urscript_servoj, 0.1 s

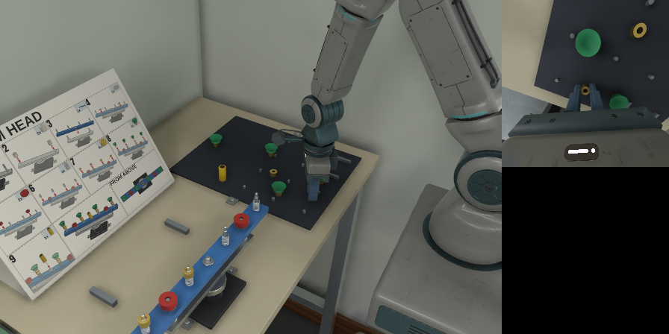R joints 2 30 -9 136 16 15 -55, 398 -56 18, -1 0 -100, 50 -87 0, 16. Torso joints 566. Base. Camera 97 761 738, 40 -69 -60, -86 -51 2
servoj([0.0288, 0.5228, -0.1502, 2.3753, 0.2838, 0.2661, -0.9522])
rq_move(219)
set_torso([0.566])
set_base([0.000, 0.000, 0.0000])

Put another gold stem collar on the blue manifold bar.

servoj([-0.0791, 0.4258, -0.2225, 2.3706, 0.2508, 0.3733, -0.8598])
rq_move(255)
set_base([0.000, 0.000, 0.0002])
